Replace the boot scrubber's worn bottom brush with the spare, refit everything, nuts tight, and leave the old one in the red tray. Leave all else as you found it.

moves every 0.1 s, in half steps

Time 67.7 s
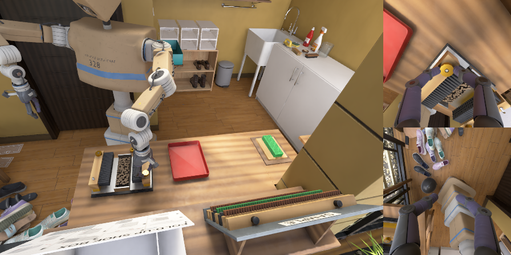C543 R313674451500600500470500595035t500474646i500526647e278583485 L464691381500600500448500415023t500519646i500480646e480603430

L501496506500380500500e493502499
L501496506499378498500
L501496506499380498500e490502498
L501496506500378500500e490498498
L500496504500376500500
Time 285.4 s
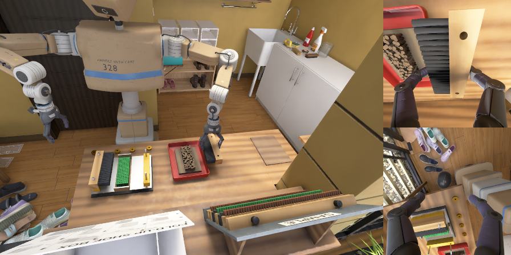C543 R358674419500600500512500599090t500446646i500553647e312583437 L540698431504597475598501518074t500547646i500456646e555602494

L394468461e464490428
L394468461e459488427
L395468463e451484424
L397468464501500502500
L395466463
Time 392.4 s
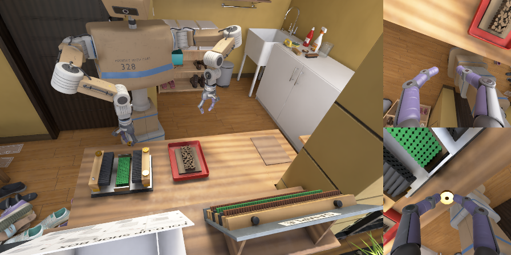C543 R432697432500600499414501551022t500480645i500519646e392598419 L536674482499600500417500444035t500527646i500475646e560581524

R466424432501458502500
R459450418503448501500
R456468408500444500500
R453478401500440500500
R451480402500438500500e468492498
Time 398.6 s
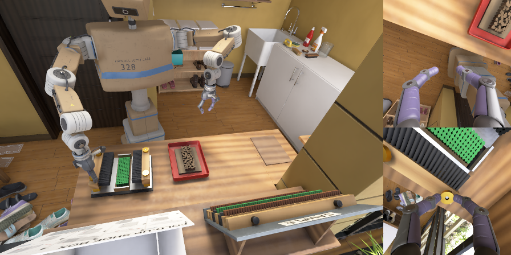C543 R409690372500600500561501421022t500480645i500519646e384603417 L536674482499600500417500444035t500527646i500475646e560582524

R497498504498620501500e506502504
R497498504499622498500
R497498504499614498500e509510500
R496498504500574500500
R497498504500528500500
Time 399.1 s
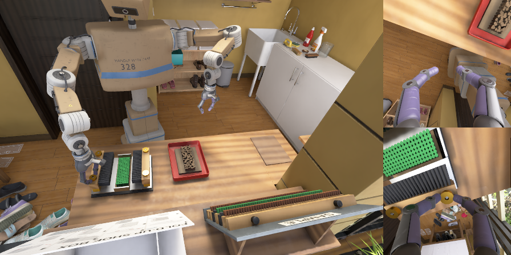C543 R409690372500600500478500403022t500480645i500519646e385605417 L536674482499600500417500444035t500527646i500475646e560581524

hold
hold
R497496504500500500500
hold
hold
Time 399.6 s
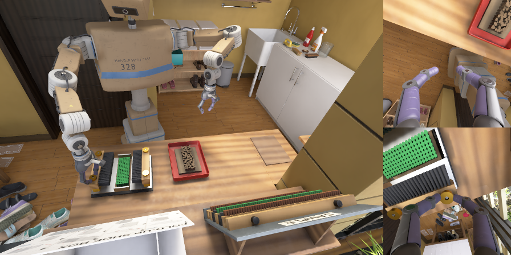C543 R409690372500600501477501403022t500480646i500519646e386605417 L536674482499600500417500444035t500527646i500475646e560582524

hold
R496498506498496501500t500511496i500485495
R498498505498492501500t500505498i500494498
R498498505500488500500t500499500i500501500
R498498505500478500500t500497500i500503500
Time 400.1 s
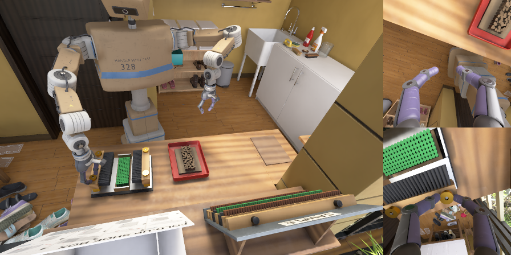C543 R409690372500600500486500401026t500478646i500521646e386604417 L536674482499600500417500444035t500527646i500475646e560581524

R498498505499442498500
R496498506499406498500
R496496504500388500500
R496496504500384500500
R498496505500384500500i500501500
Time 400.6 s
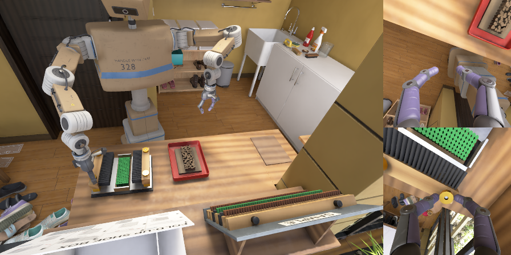C543 R409690372500600500567500426029t500476646i500522646e383602417 L536674482499600500417500444035t500527646i500475646e560581524

R496498506500384500500
R498498505500384500500
R498498505500382500500i500501500e508502503
R498496505500382500500t500499500
R496496504500384500500i500501500e507506501
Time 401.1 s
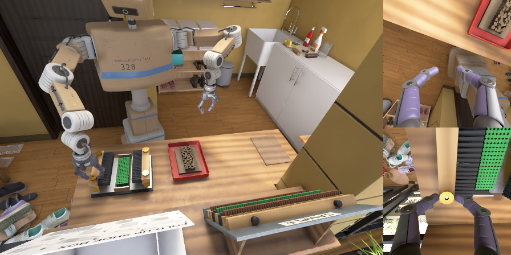C543 R409691372500600500597500524031t500476646i500523646e383599416 L536674482499600500417500444035t500527646i500475646e560582524

R497496504500384500500
R497498504500384500500e511510504
R498496505500384500500
R496498506500384500500e507506501
R497498504500384500500e511506504
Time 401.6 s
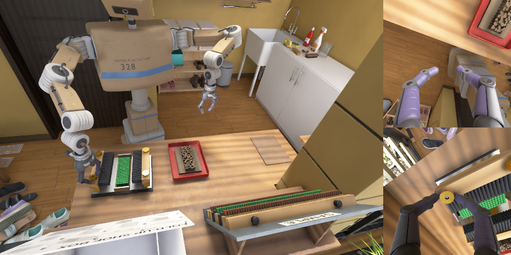C543 R409690372500600500525500597032t500475646i500524646e383599417 L536674482499600500417500444035t500527646i500475646e560581524

R497498504500386500500e511506504
R498496505500382500500e510506502
R498496505500380500500e510506502
R498498505500380500500e510506502
R497496504499382498500e504504500
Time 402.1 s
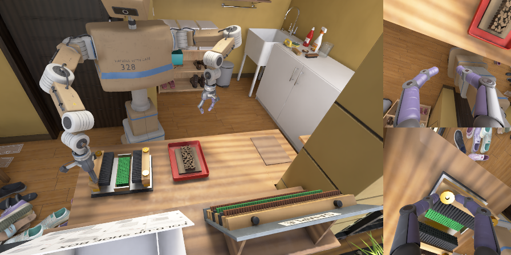C543 R409691372500600500427500568032t500475646i500524646e383599417 L536674482499600500417500444035t500527646i500475646e560582524

R497496504499384498500e504504500
R497498504500382500500e513506503
R498498505500380500500e512506501
R498496505500384500500
R497496504500382500500
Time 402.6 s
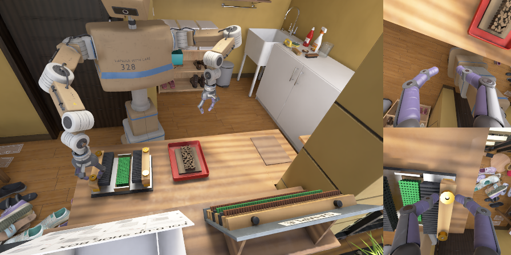C543 R409690372500600500406500467032t500475646i500524646e383599417 L536674482499600500417500444035t500527646i500475646e560582524

R497496504499392498500
R498498505499430498500
R497498504500474500500
hold
hold
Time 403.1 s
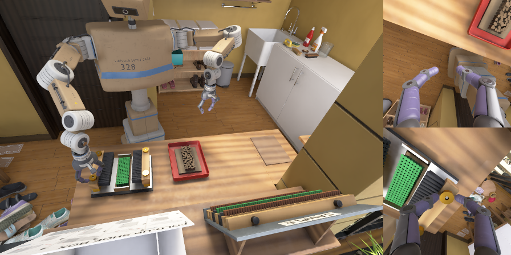C543 R409690372500600500427500432032t500475646i500524646e383596417 L536674482499600500417500444035t500527646i500475646e560582524

hold
hold
hold
R496498504
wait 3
Rt500504500i500496500
R498496505500502500500
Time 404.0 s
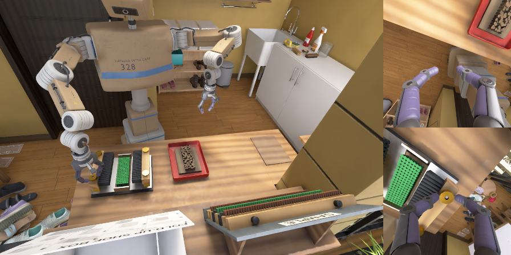C543 R408691372500600500427500432030t500476646i500523646e383596417 L536674482499600500417500444035t500527646i500475646e560582524

R498496505500506500500t500504500i500496500
R497496504500508500500t500499500i500500501
R497498504500514500500t500504499i500493498
R497498504498528501500t500510497i500485495
R497498504498562501500t500513495i500481492
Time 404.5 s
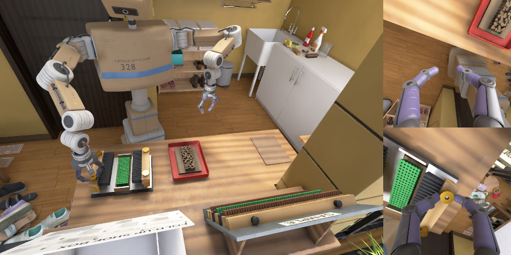C543 R409691372500600500419500442024t500479646i500519646e383596417 L536674482499600500417500444035t500527646i500475646e560582524

R497498504500596500500
R497496504499614498500t500513496i500481493
R497496504500614500500i500482493
R497496504500618500500
R499496503500614500500
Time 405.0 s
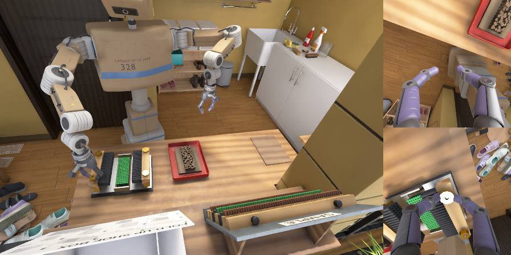C543 R409691372500600500406500535022t500480646i500519646e383601417 L536674482499600500417500444035t500527646i500475646e560582524

R497498504500616500500
R497498504500616500500e514512502
R496498504498616501500e509506500
R496496504499616503500e513502503
R496496504500616500500e512504501
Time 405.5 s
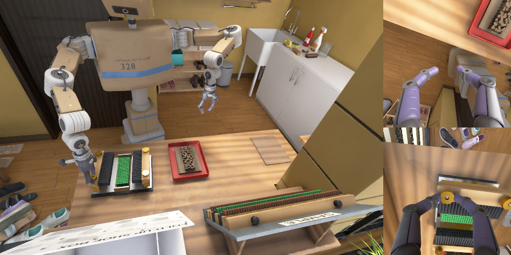C543 R409691372500600500485500599022t500480646i500519646e384603417 L536674482500600500417500444035t500527646i500475646e560581524

R496496504500618500500e510502502
R496498504500616500500e510500502
R496496504500614500500
R496496506500614500500e508504503
R496498506500618500500e508502503
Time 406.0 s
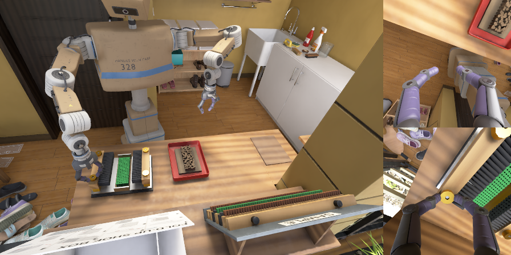C543 R409691372500600500580500560022t500480646i500519646e384604417 L536674482499600500417500444035t500527646i500475646e560582524

R496496506500616500500e508500503
R496496506500616500500e510502502
R496498506500616500500e510504502
R498498505500616500500
R498496505500616500500e509502504
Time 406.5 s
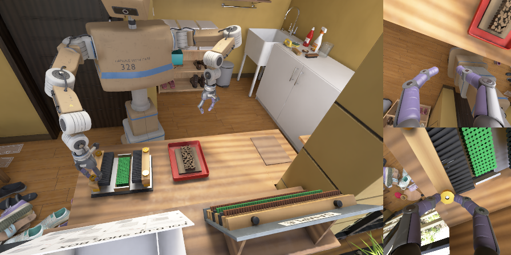C543 R409691372500600500591500459022t500480646i500519646e384604417 L536674482499600500417500444035t500527646i500475646e560581524

R498496505500614500500
R498498505500616500500e507500501
R498498505499616498500
R498496505497618499500
R498498505500608500500e516508505
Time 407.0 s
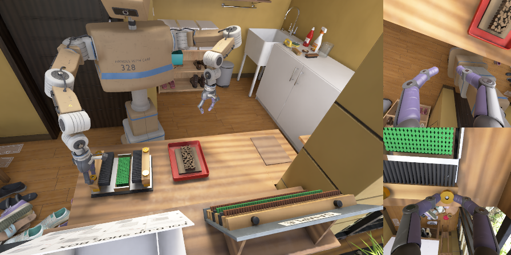C543 R409691372500600500508500400022t500480646i500519646e383605417 L536674482499600500417500444035t500527646i500475646e560582525

R498498505500568500500
R497496504500526500500
hold
hold
Rt500510496i500486495
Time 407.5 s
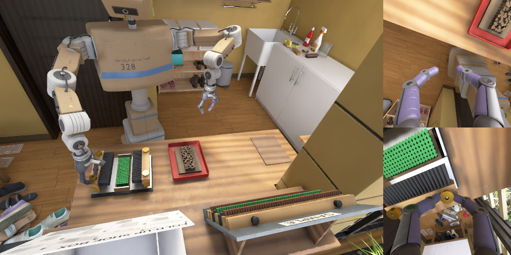C543 R409691372500600501477501403022t500480646i500519646e385605417 L536674482499600500417500444035t500527646i500475646e560581524

R498498505498494501500t500503499i500495499
R498498505498488501500t500499500i500501500
R498496505499478498500t500497500i500503500
R498496505499442498500t500497500i500503500
R496498506500404500500
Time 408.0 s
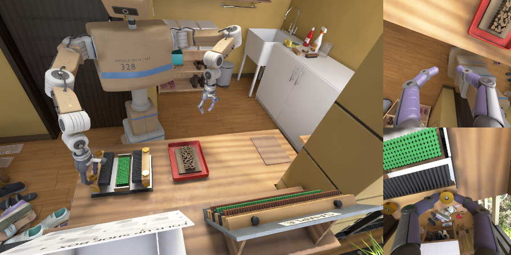C543 R409691372500600500499500400029t500476646i500522646e383604417 L536674482499600500417500444035t500527646i500475646e560581524

R496498504500386500500
R498496505500386500500i500501500
R498496505500384500500
R496496506500382500500i500501500
R496496506500384500500i500501500e506498499
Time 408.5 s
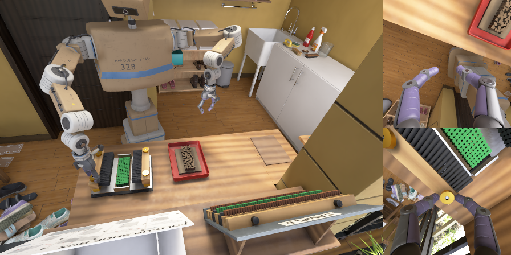C543 R409691372500600500587500451031t500475646i500523646e382600416 L536674482499600500417500444035t500527646i500475646e560581524

R496498506500382500500
R497498504500382500500e512504501
R497496504500384500500e512508501
R498498505500386500500
R498498505500382500500e510504502
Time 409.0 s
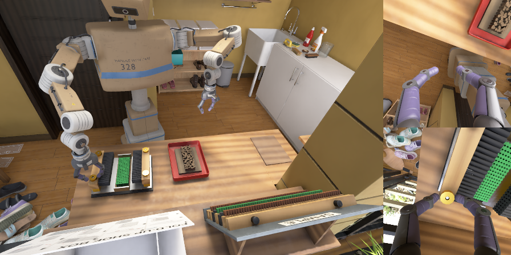C543 R408691372500600500584500554032t500475646i500524646e382599416 L536674482499600500417500444035t500527646i500475646e560582524

R497496504500382500500e513508503
R497498504500384500500
R497498504500382500500e511504504
R498496505500380500500e510508502
R498496505499380498500e503508501
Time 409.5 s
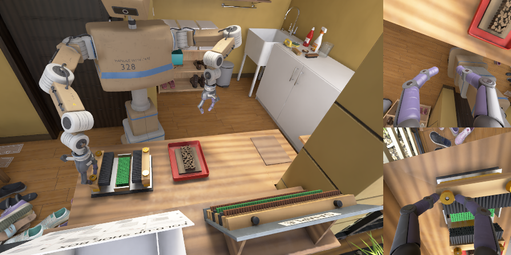C543 R409691372500600500493500600032t500475646i500524646e383599417 L536674482499600500417500444035t500527646i500475646e560582524

R497496504500382500500
R497498504500382500500e513506503
R498498505500384500500e510508502
R498498505499384498500e501504502
R497496504499380498500e504506500
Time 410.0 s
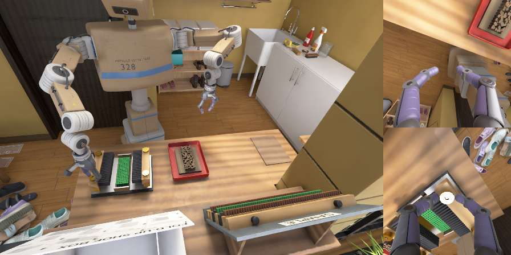C543 R409691372500600500405500530032t500475646i500524646e382599416 L536674482499600500417500444035t500527646i500475646e560581524

R497496504500384500500
R497496504500382500500e512498501
R498496505500382500500
R497498504500392500500
R498498505500432500500
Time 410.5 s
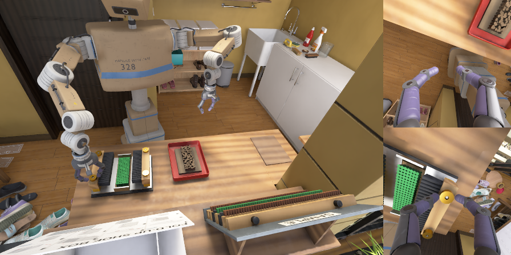C543 R408691372500600500420500440032t500475646i500524646e383597417 L536674482499600500417500444035t500527646i500475646e560581524

R498496505499474498500
hold
R497498504500500500500
hold
hold
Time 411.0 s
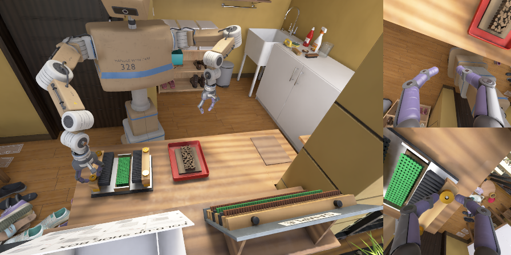C543 R408691372500600500428500431032t500475646i500524646e383596417 L536674482499600500417500444035t500527646i500475646e560581524

R497498504500502500500t500505500i500495500
hold
R499496503500506500500t500502500i500495500
R497496504500508500500t500503499i500497499
R497498504500514500500t500508497i500490496
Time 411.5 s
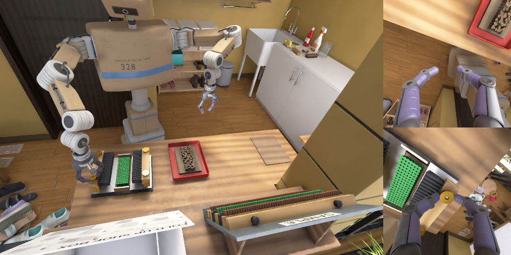C543 R409691372500600500425500434027t500478646i500521647e383596417 L536674482499600500417500444035t500527646i500475646e560581524

R497498504500528500500t500513495i500483493
R497496504500562500500t500514495i500482493
R497496504498596501500
R497496504498612501500
R497496504500618500500
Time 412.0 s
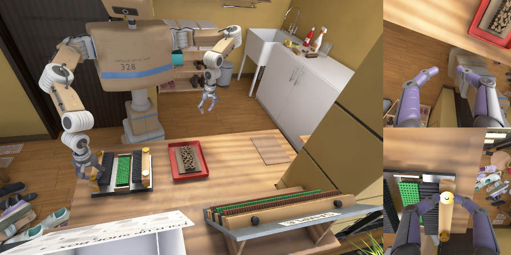C543 R409691372500600500400500502023t500479646i500519646e383601417 L536674482499600500417500444035t500527646i500475646e560581524

R497496504500618500500
R497496504500618500500
R497496504500616500500
R497496504498616501500e510506502
R498496505498616501500
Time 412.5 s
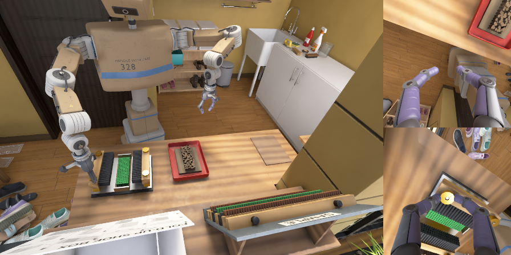C543 R409691372500600500454500589022t500480645i500520646e384604417 L536674482499600500417500444035t500527646i500475646e560581524

R496496506500616500500e507502501
R496496506500618500500
R498496505500618500500e510502502
R498496505500614500500e510498502
R496496504500616500500
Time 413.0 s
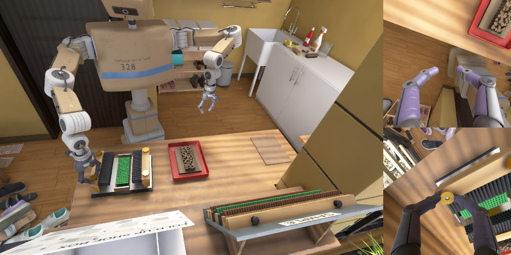C543 R409691372500600500547500588022t500480645i500520646e384603417 L536674482499600500417500444035t500527646i500475646e560582524

R498496505500616500500e511504504
R498496505500618500500i500481493e510500502
R498496505500618500500e506498504
R498496505500618500500
R497496504500616500500e510504502
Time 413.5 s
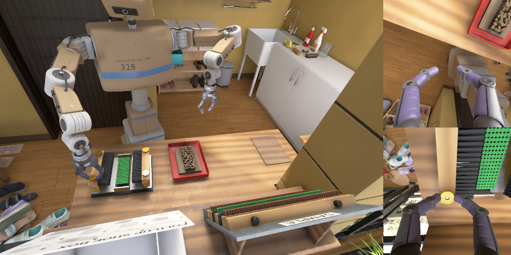C543 R409691372500600500600500501022t500480646i500520646e384604417 L536674482499600500417500444035t500527646i500475646e560582524

R497496504500616500500
R498496505498616501500e505500502
R498496505498616501500e504496503
R496496504500618500500
R496496504499618498500e507508501
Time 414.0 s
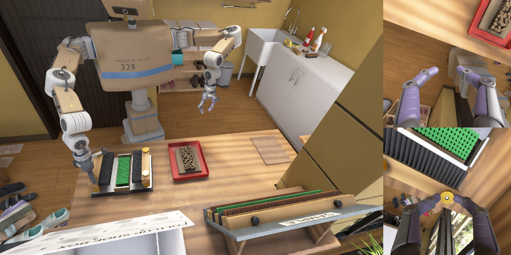C543 R409691372500600500548500412022t500480646i500519646e385604417 L536674482499600500417500444035t500527646i500475646e560581524

R496496506500614500500e505500502
R496498506500608500500
R498496505500570500500
R496496506500526500500
hold
